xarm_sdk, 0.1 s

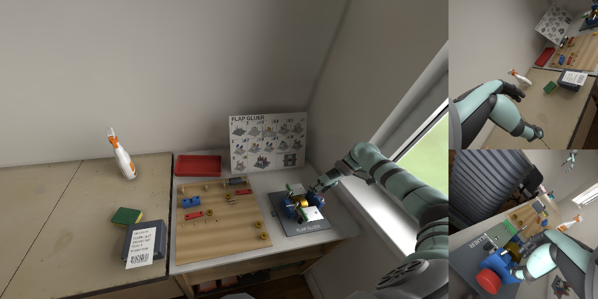R 344 -555 839, 2 1 -100, 15 99 1, 27, tips 13 19 105, 17 59 105, 4 59 105. L 358 379 1120, 0 0 -100, -87 50 0, 64, tips 13 -1 104, 17 -78 106, 3 -77 105. Base. Head -22 36. Camera 127 -34 1399, 69 -30 -66, -37 -93 4
right.set_servo_cartesian([343.8, -554.6, 839.3, 179.5, 1.2, 171.4])
right.set_gripper_position(282)
right.move_thumb(12.6, 19.3, 104.7)
right.move_index(17.3, 58.6, 104.8)
right.move_middle(3.7, 58.6, 105.0)
left.set_servo_cartesian([358.1, 378.5, 1119.6, 180.0, 0.2, -119.8])
left.set_gripper_position(674)
left.move_thumb(12.8, -1.3, 104.5)
left.move_index(17.4, -78.1, 105.6)
left.move_middle(3.0, -77.4, 104.9)
base.move(0.0, 0.0, 0.0)
head.move(-22.0, 35.9)

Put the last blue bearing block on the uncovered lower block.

right.set_servo_cartesian([354.3, -527.1, 863.2, 179.2, 1.1, 166.5])
right.set_gripper_position(353)
right.move_thumb(12.6, 16.8, 104.7)
right.move_index(17.3, 62.1, 105.8)
right.move_middle(3.7, 62.1, 105.0)
left.set_servo_cartesian([358.0, 378.6, 1119.5, 180.0, 0.2, -119.8])
left.move_thumb(12.9, -1.2, 104.5)
left.move_middle(3.0, -77.4, 104.8)
head.move(-21.8, 36.0)
